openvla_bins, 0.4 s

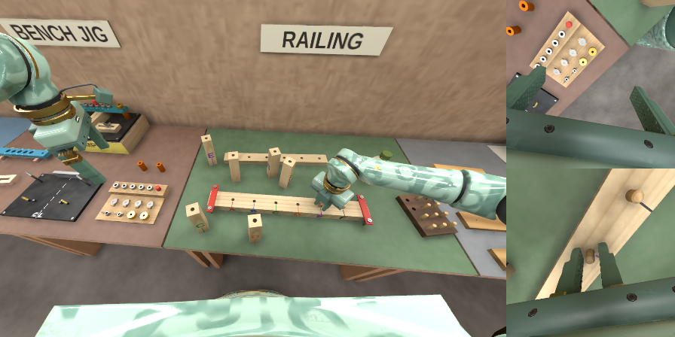R 236 125 606, 0 62 78, 65 60 -47, 21. L -360 -20 413, 0 63 77, 42 70 -57, 110. Base. Head -1 52. Camera 1416, 0 -62 -78

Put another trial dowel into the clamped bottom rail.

128 128 126 128 128 128 48 128 128 128 128 128 128 255 128 128 128 128 128
